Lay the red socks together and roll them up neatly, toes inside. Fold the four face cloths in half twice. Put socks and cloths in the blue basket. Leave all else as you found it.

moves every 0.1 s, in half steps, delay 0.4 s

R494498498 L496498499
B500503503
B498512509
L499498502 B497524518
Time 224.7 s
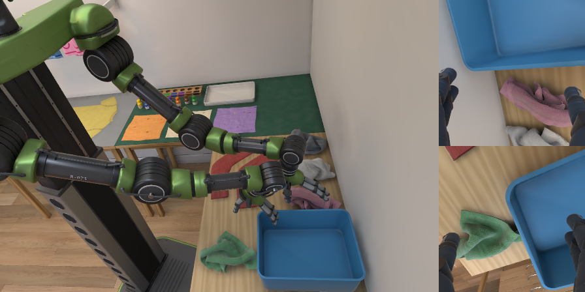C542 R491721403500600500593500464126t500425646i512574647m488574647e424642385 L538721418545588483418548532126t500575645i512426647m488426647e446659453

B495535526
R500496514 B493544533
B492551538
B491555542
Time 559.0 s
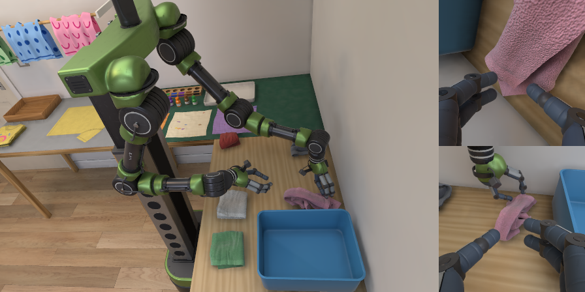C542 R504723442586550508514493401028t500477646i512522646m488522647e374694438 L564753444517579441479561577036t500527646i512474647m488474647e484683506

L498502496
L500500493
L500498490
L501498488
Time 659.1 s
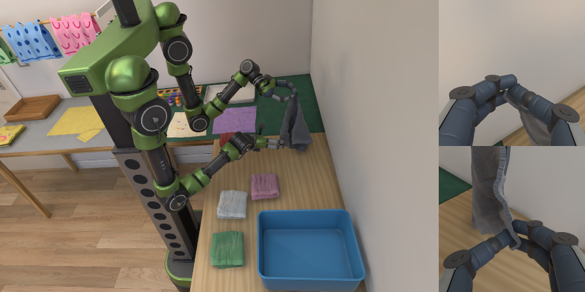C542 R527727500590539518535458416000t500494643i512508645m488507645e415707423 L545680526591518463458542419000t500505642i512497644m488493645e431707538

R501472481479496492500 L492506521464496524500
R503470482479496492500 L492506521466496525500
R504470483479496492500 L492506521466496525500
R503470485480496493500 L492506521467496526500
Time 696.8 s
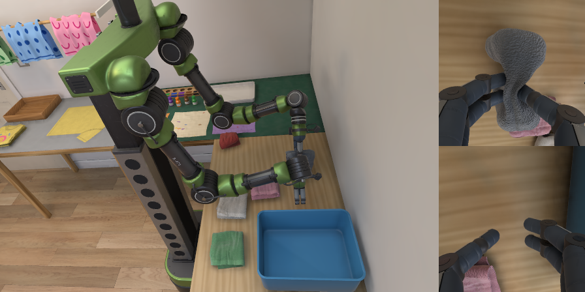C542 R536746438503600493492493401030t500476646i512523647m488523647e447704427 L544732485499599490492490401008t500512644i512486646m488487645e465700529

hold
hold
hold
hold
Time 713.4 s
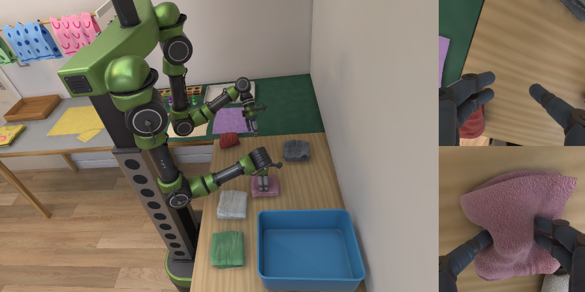C542 R503757470500600499492499400051t500467645i512535646m488535646e419707427 L497737538502600493526493404042t500530645i512471647m488471647e413706532

Ri500505500
Rt500499501m500504501
hold
Rt500503500i500498500m500498500
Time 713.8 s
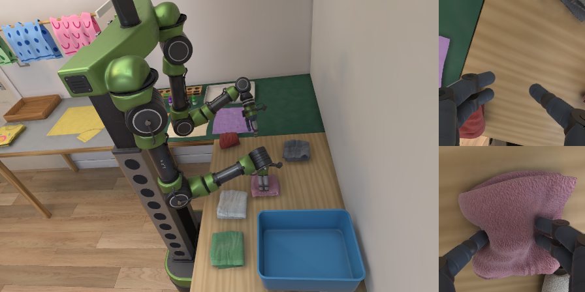C542 R503757470500600499492499400058t500461645i512536646m488536646e419707427 L497737538502600493526493404042t500530645i512471647m488471647e413706532

Rt500508499i500494500m500494499
Rt500512498i500491500m500490499
Rt500511498i500490499m500490499
Rt500509498i500491499m500491499
Rt500504500m500494500
Ri500496500
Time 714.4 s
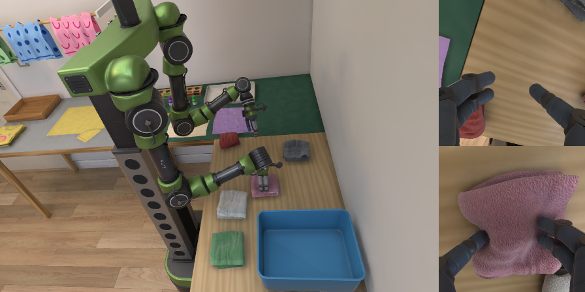C542 R503757470500600499492499400058t500463645i512538646m488538646e419707427 L497737538502600493526493404042t500530645i512471647m488471647e413706532

Rt500497502i500500501m500500501
Rt500494501i500503501m500503501
Rt500494501i500504501m500504501
Rt500495501i500504501m500504501
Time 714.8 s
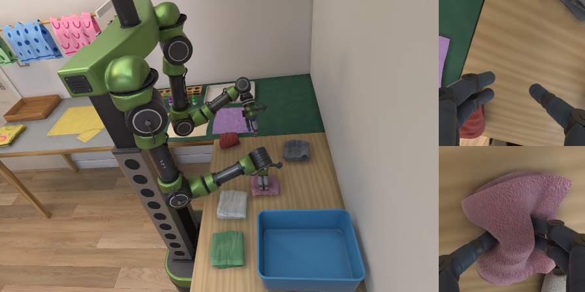C542 R503757470500600499492499400038t500473643i512529645m488529645e419707427 L497737538502600493526493404042t500530645i512471647m488471647e413706532

Ri500504501m500504501
Rt500501500i500502501m500502501
Rt500504499i500498500m500498500
Rt500508498i500495499m500494499
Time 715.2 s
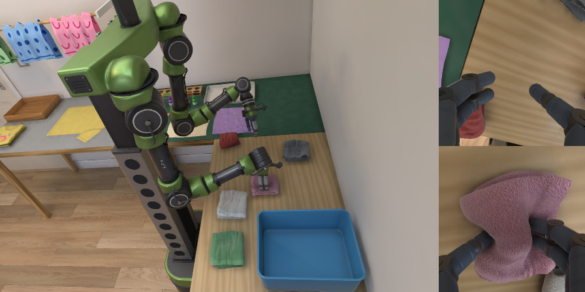C542 R503757471500600499492499400045t500468645i512530646m488530646e419707427 L497737538502600493526493404042t500530645i512471647m488471647e413706532

Rt500511497i500491498m500491498
Rt500507499i500493499m500493499
Rt500503500i500496500
hold
Rt500500501
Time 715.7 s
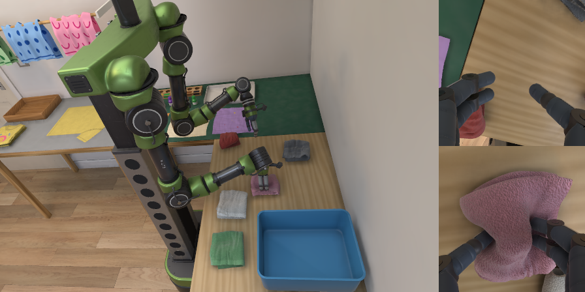C542 R503757470500600499492499400041t500471645i512529646m488529646e419707427 L497737538502600493526493404042t500530645i512471647m488471647e413706532

Rt500499501m500499501
Ri500499501
Rt500503500i500497500m500497500
Rt500507498i500494499m500494499
Rt500510497i500491498m500491498
Rt500509497m500491498
Rt500507498i500492498m500492498
Rt500506499
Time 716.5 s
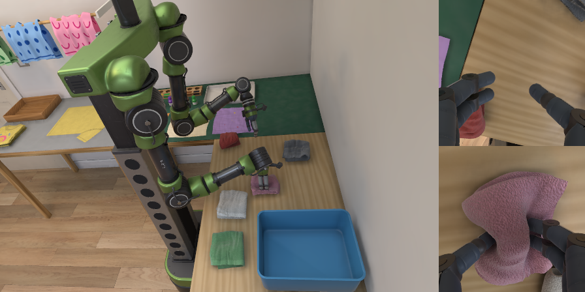C542 R503757470500600499492499400034t500474645i512525646m488525646e419707427 L497737538502600493526493404042t500530645i512471647m488471647e413706532

Rm500494499
Rt500506499i500494499m500494499
Ri500493499
Rt500507498m500493498
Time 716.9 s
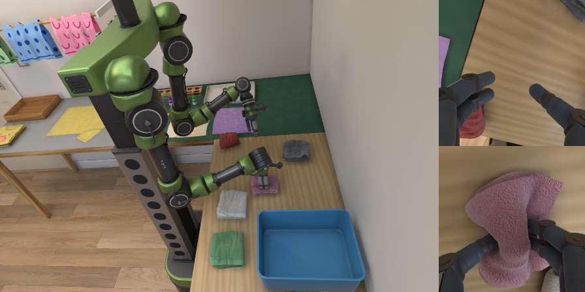C542 R503758470500600499492499400022t500481644i512520645m488519646e419707427 L497737538502600493526493404042t500530645i512471647m488471647e413706532

R498498499
R497496500
R499490502i500493498
R499484502t500507498
R500476500500502500500
R498472499500504500500
R500468497m500493499
R500464497500506500500
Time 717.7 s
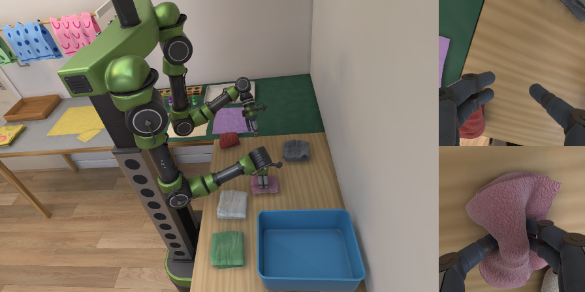C542 R502757470500600499492499400020t500481644i512519646m488518646e419707427 L497737538502600493526493404042t500530645i512471647m488471647e413706532

R502458497t500508498
R501454496500506500500
R502448494500506500500i500493499
R503444495500506500500i500493498
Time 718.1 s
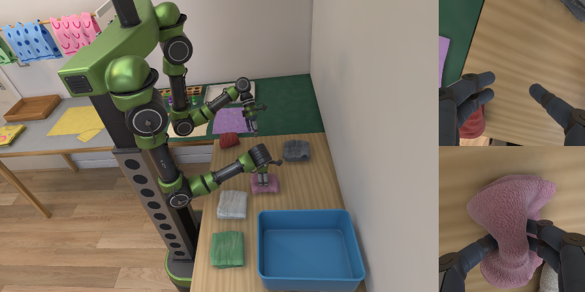C542 R503753470500600499491499400020t500481644i512518646m488518646e419707427 L497737538502600493526493404042t500530645i512471647m488471647e413706532

R503452495500506500500t500508497m500493497
R500470497t500509497i500493498m500492498
hold
Rm500493498
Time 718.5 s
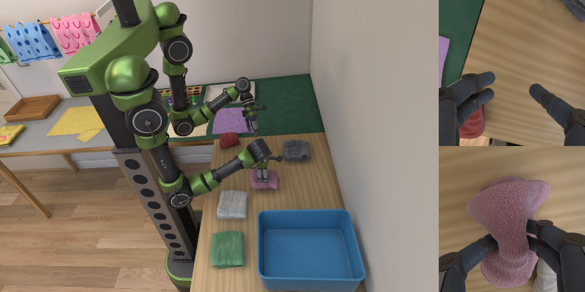C542 R503745470500600499488499401019t500481644i512518646m488518646e420707428 L497737538502600493526493404042t500530645i512471647m488471647e413706532

hold
hold
hold
R502478494500506500500
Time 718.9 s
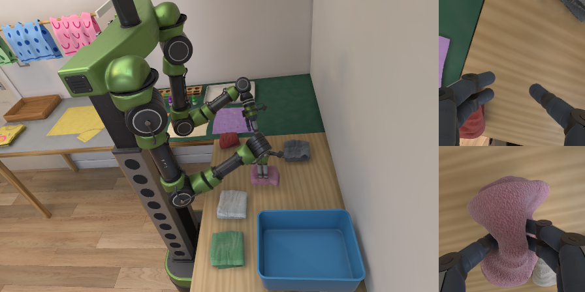C542 R504739469500600499485499401019t500481644i512517646m488517646e422707428 L497737538502600493526493404042t500530645i512471647m488471647e413706532

R506456487500514500500
R512442479501520498500
R513440475501522498500
R513442470500522500500
R513446468500520500500
R515452461500520500500
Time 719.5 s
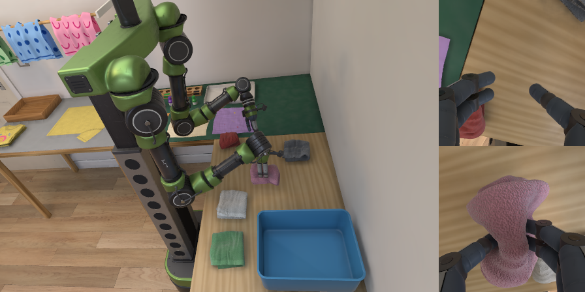C542 R504736468500600499482499402019t500481644i512517646m488517646e423707428 L497737538502600493526493404042t500530645i512471647m488471647e413706532

R514456459500520500500
R515460454500522500500t500508498
R516466453500522500500
R517472448500526500500
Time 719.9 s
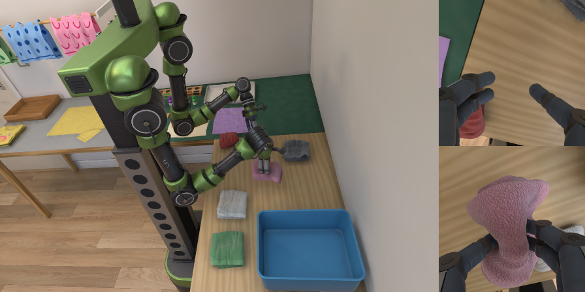C542 R507726464500600500470500405018t500482644i512517646m488517646e426707429 L497737538502600493526493404042t500530645i512471647m488471647e413706532

R518474442500528500500
R518476432500532500500t500506498i500495499m500494498
R521478424500532500500m500495498
R521482417498532499500t500505499i500496499m500495499
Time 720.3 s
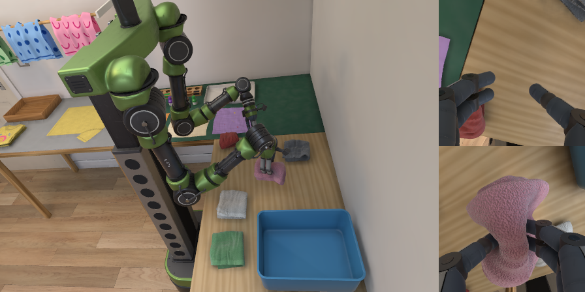C542 R510719456500600500458500409018t500482645i512517646m488517646e429707429 L497737538502600493526493404042t500530645i512471647m488471647e413706532

R523482411497532500500t500504499m500496499
R522484408497532500500i500496499
R521486407500532500500t500504499i500497499m500496499
R518490410500532500500t500503499m500497499
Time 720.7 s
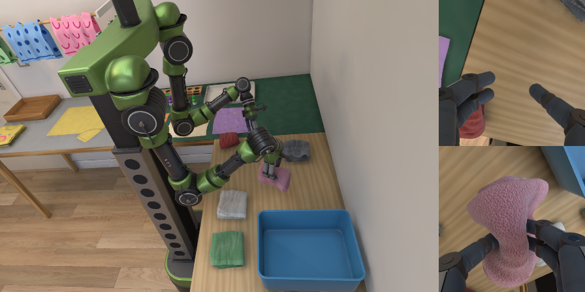C542 R513715445500600501442501418018t500482645i512517646m488517646e432707428 L497737538502600493526493404042t500530645i512471647m488471647e413706532

R518492415498532499500t500502499i500498499
R514496420498532499500
R513498421498534499500
R512502420500534500500t500506499i500496499m500495499
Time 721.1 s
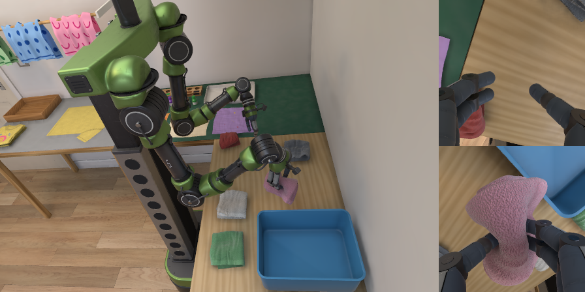C542 R518712429500600500428500431019t500481645i512517646m488518647e435706426 L497737538502600493526493404042t500530645i512471647m488471647e413706532

R513504419498532499500t500508498i500494499m500493498
R512506420498532499500
R510506422497532500500m500494498
R509508428500532500500t500505499i500496499m500496499
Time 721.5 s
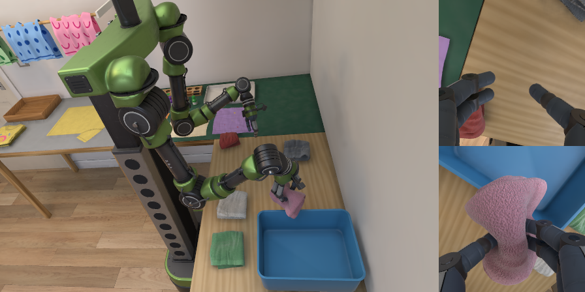C542 R521712413500600500414500448021t500480645i512518646m488518647e439706422 L497737538502600493526493404042t500530645i512471647m488471647e413706532

R509508435500532500500t500503499i500497499m500497499
R508510447498532499500i500498499
R507512459498532499500t500502499m500498499
R506516470498526499500i500498499
